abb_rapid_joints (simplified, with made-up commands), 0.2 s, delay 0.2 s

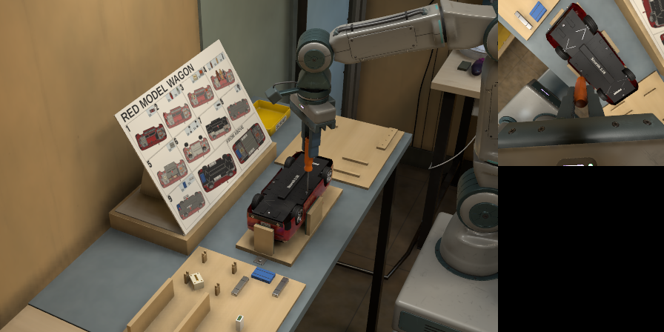R joints -12 -2 8 107 0 74 -32, 412 135 220, 1 0 -100, 80 -60 1, 17. Torso joints 368. Camera -48 1219 983, 40 -72 -57, -88 -48 -2
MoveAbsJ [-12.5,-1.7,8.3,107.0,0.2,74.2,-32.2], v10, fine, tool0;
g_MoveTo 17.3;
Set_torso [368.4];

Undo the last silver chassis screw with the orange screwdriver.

MoveAbsJ [-11.7,-1.5,9.4,106.9,0.2,74.2,24.3], v30, fine, tool0;
g_MoveTo 0.4;
